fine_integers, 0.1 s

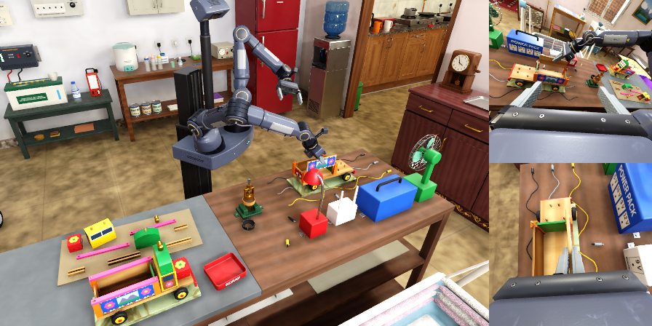R 631 -23 171, 34 46 -82, 80 -60 0, 5. L 369 193 358, 54 -74 -40, -68 -66 31, 110. Base. Camera 962 -1371 995, -42 74 -53, 87 49 0
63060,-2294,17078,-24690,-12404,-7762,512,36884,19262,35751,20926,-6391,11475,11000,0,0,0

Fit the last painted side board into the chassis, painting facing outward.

63067,-2330,16588,-24633,-12379,-7838,12,36891,19266,35746,20931,-6389,11466,11000,-9,-7,1
